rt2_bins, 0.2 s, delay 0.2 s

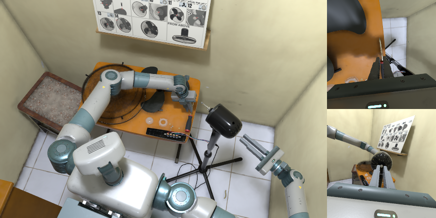R 445 -418 991, 44 90 -3, 90 -44 0, 13. L 636 -111 708, 0 -27 -96, 15 -95 26, 12. Base. Camera -102 -276 2259, 40 18 -90, 35 -94 -3

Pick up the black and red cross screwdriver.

0 128 128 128 128 128 128 229 128 126 120 128 128 128 231 128 128 128
